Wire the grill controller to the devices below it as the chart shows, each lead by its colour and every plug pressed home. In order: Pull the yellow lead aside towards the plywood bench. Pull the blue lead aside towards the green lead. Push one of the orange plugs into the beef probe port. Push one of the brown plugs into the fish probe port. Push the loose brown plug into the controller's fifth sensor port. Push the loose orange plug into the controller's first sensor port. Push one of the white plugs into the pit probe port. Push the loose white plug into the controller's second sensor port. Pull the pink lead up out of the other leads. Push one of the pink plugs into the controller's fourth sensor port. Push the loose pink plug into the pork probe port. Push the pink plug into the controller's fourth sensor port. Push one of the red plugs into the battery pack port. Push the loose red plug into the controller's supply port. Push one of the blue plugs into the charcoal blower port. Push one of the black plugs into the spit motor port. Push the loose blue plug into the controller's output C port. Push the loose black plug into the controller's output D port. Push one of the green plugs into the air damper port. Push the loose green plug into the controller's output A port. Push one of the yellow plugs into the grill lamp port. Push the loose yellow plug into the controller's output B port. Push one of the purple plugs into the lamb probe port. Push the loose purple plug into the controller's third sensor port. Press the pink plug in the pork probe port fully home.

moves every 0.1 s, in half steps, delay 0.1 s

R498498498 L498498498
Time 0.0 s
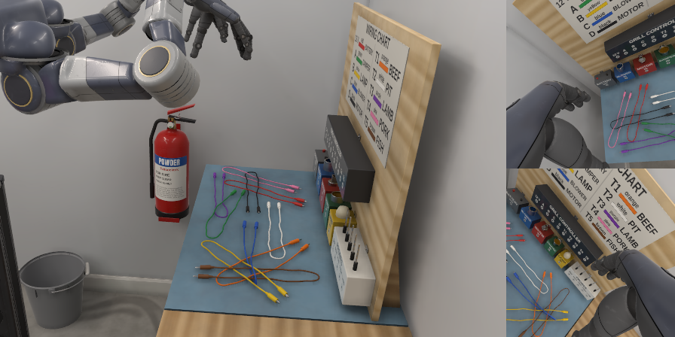C524 R483552525500600500595500530096t515488623i521606624m504606625r487607622l472604602e463550456 L467560620500600500405500470096t515512623i521394624m504394625r487393622l472396602e391554651

Lm500502500
Li498500500m500519499r500511501l500502501
R496500500 L496500500i496500500m500544485r500542494l502524507
Li495500500m501554462r502563467l506554496
Lm502539457r503549448l507560468
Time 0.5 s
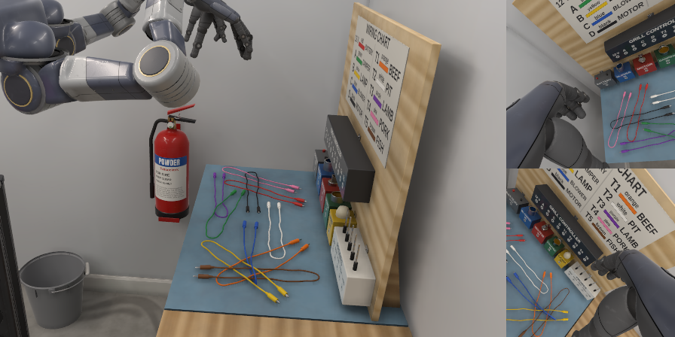C524 R483552525500600500595500530096t515488623i521606624m504606625r487607622l472604602e463550456 L467560620500600500405500469085t515512623i518395624m504429616r487425619l473412608e391554651

Li498500500m502516470l505537455
Lm501504488r501503481l501510466
Lm500501494l500500486
Lm500500496r500500498l500498495
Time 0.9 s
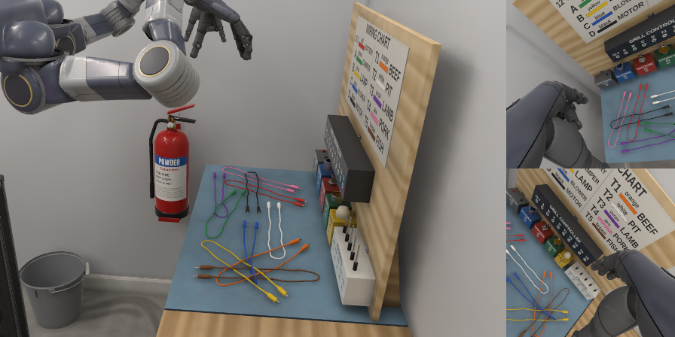C524 R483552525500600500595500530096t515488623i521606624m504606625r487607622l472604602e463550456 L467560620500600500405500470072t515512623i515395624m506456577r490460570l478462563e391554651

Rm500498500 Lm500500497r500499496l500499497
Ri498500500m500481499r500489501l500498501
Ri496500500m500456485r500458494l502476507 Lr500500498
Ri495500500m502446462r502437467l506446496 Lr500500499
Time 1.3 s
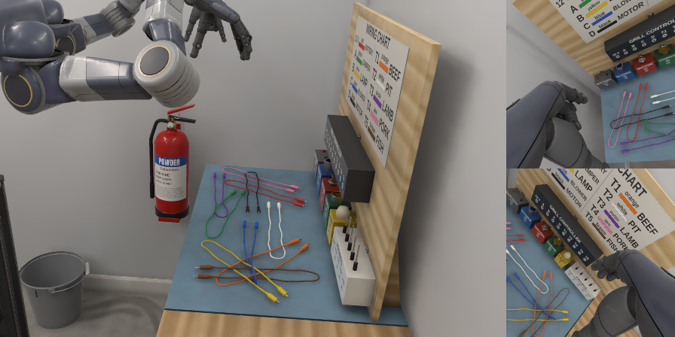C524 R483552525500600500595500530091t515488623i519605624m504582622r487589622l472597606e463550456 L467560620500600500405500470072t515512623i515394624m506456575r490460567l478461560e391554651

Rm502460457r503451448l507440468
Ri498500500m502484470l505463455
Rl501490466
Rm500499494
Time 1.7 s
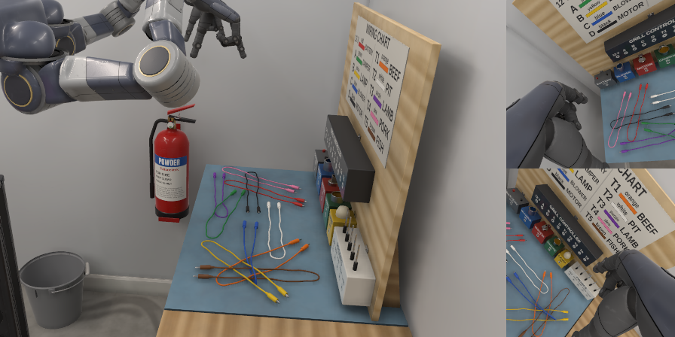C524 R483552525500600500595500530071t515488623i516605624m506544579r490540572l479537569e463550456 L467560620500600500405500470072t515512623i515394624m506456575r490460566l478461560e391554651

Rm500500496r500500498l500502495
Rm500500497r500501496l501501497 L498498498e512512497
Le527528492
Rr500500498 Le537538487
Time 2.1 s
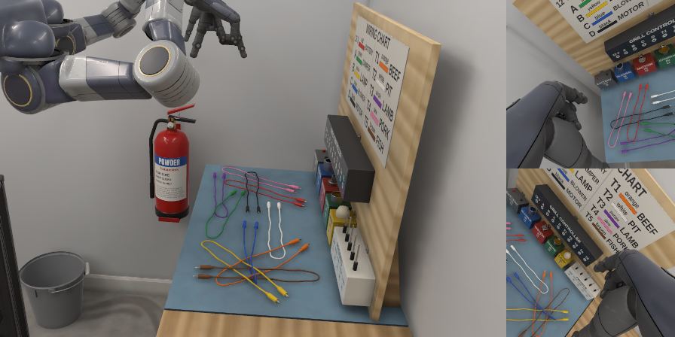C524 R483552525500600500595500530072t515488623i515606624m506544575r490540568l479539561e463550456 L467560620500600500405500470072t515512623i515394624m506456575r490460566l478461560e392555651

Rr500500499 Le538538485
hold
hold
hold
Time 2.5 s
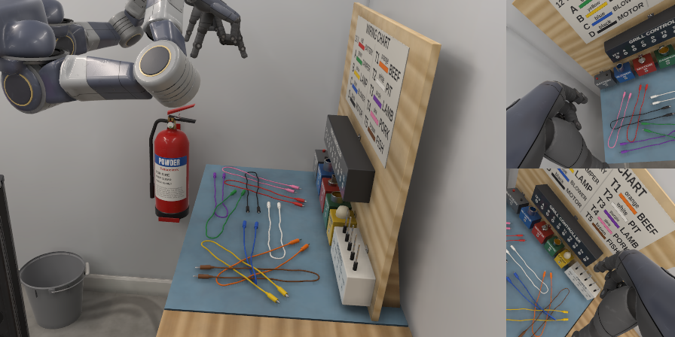C524 R483552525500600500595500530072t515488623i515606624m506544574r490540566l479539560e463550456 L467560620500600500405500470072t515512623i515394624m506456575r490460566l478461560e398562649

hold
B501498494
B502492480
B504486463
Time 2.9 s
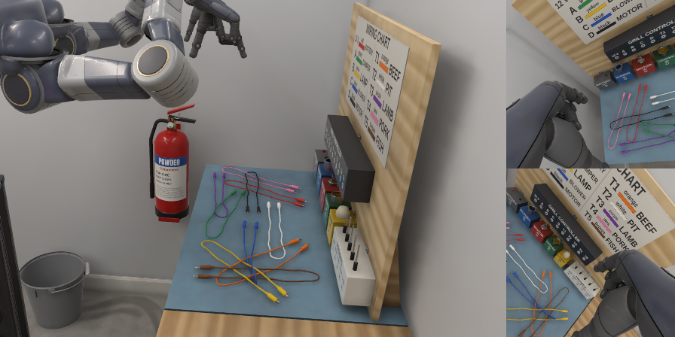C524 R483552523500600500596500529072t515488623i515606624m506544574r490540566l479539560e463550455 L468560619500600500404500471072t515512623i515394624m506456575r490460566l478461560e399562649

B505480449
B506476439
B506475435
B506476437
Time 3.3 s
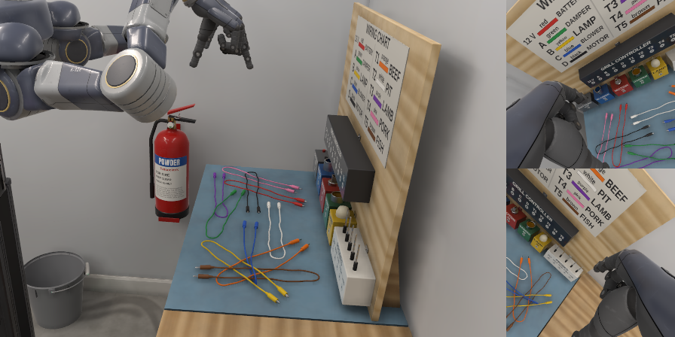C524 R487552494500600500599500513072t515488623i515606624m506544574r490540566l479539560e456550433 L487560591500600500401500487072t515512623i515394624m506456575r490460566l478461560e421562634

B505479445
B504483457
B503489472
hold
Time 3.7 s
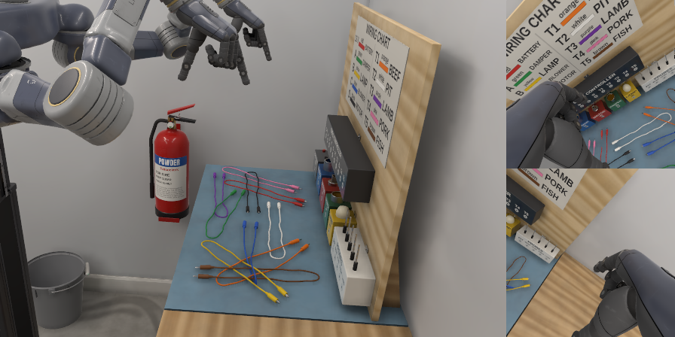C524 R484552467500600500600500497072t515488623i515606624m506544574r490540566l479539560e444550411 L500560562500600500400500502072t515512623i515394624m506456575r490460566l478461560e442562614

hold
hold
hold
hold
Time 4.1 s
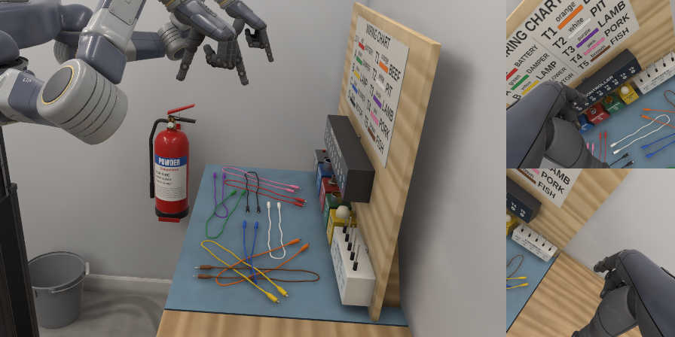C524 R484552467500600500600500497072t515488623i515606624m506544574r490540566l479539560e442550408 L500560563500600500400500503072t515512623i515394624m506456575r490460566l478461560e444562612

hold
hold
R496506498e502508500 L496506498e500508498
R496516502e502518502 L498518502e500520498
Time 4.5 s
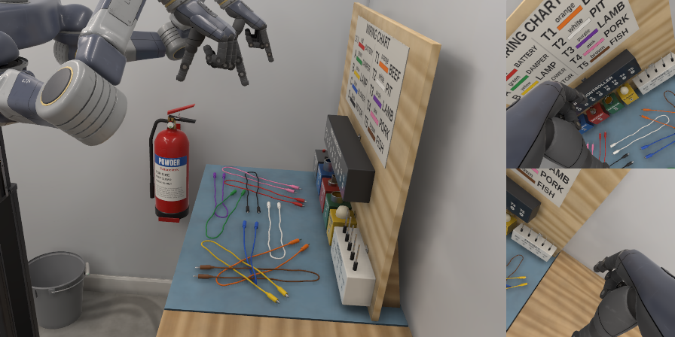C524 R484552466500600500600500497072t515488623i515606624m506544574r490540566l479539560e442550408 L500560561500600500400500503072t515512623i515394624m506456575r490460566l478461560e445562612

R498528504e500530502 L498528504e500530498
R498538502e500540502 L498536502e500538498
R498546500e502548500 L498546500e500548498
R498554498e502552498 L496556498e500554502
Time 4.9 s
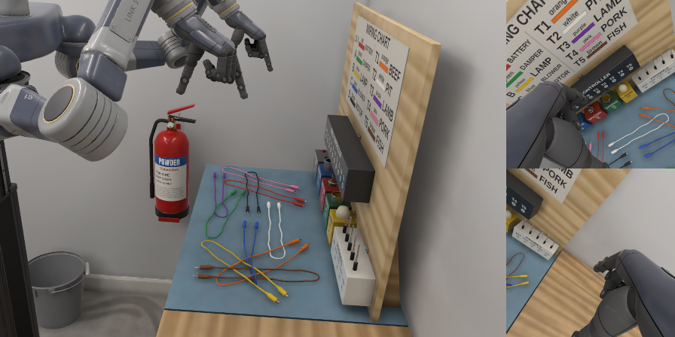C524 R484560467500600500600500497072t515488623i515606624m506544574r490540566l479539560e442556408 L500568562500600500400500503072t515512623i515394624m506456575r490460566l478461560e444568612

R496546498e500546498 L496546498e500546500
R496538500e500540500 L496536500e502540498
R496538502e500540502 L496536500e502540498
R496540502e502542502 L498540500e500542498
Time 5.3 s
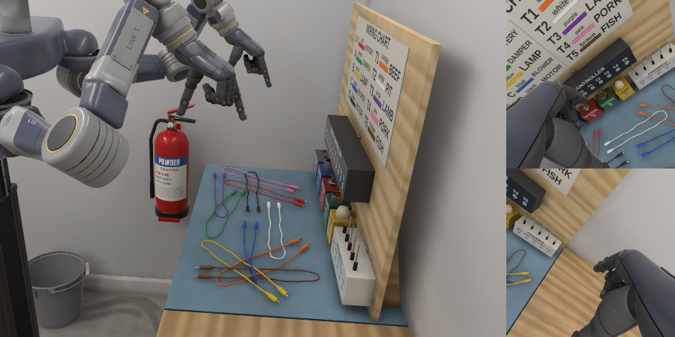C524 R484570466500600500600500497072t515488623i515606624m506544574r490540566l479539560e442566408 L500578562500600500400500503072t515512623i515394624m506456575r490460566l478461560e444578612

R496540500e502544500 L498542502e500542500
R498538500e500540500 L498538500e500538500
R498538500e500540500 L498538500e502538498
R498538498e500542500 L496538500e502540498
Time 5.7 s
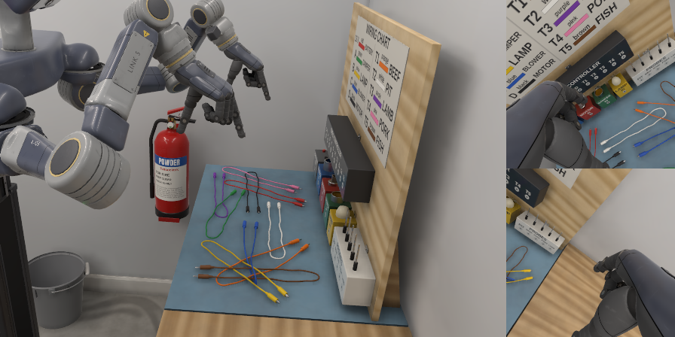C524 R484579467500600500600500497072t515488623i515606624m506544574r490540566l479539560e442575408 L500587562500600500400500503072t515512623i515394624m506456575r490460566l478461560e444587612

R496540500e500544500 L496540500e502542498
R496542500e500544500 L498540500e502544498
R498542500e500544500 L498542500e502544498
R498542500e502544500 L496542500e502544498
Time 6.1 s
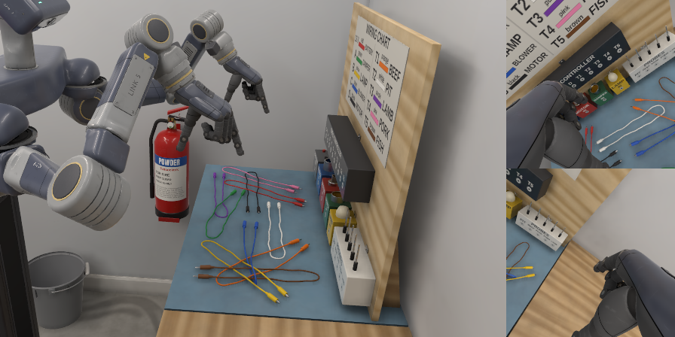C524 R484589466500600500600500497072t515488623i515606624m506544574r490540566l479539560e442585408 L500597562500600500400500503072t515512623i515394624m506456575r490460566l478461560e444597612

R496534500e502538500 L496534500e502536498
R496530500e500532500 L498530498e502530498
R498526500e500530502 L498526500e502528498
R498516500e500522504 L498516500e502520496
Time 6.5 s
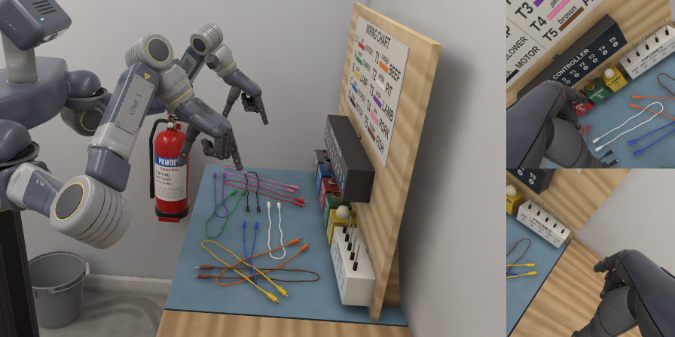C524 R484596466500600500600500497072t515488623i515606624m506544574r490540566l479539560e442593408 L500605562500600500400500503072t515512623i515394624m506456575r490460566l478461560e444605612

hold
hold
R496500500
hold
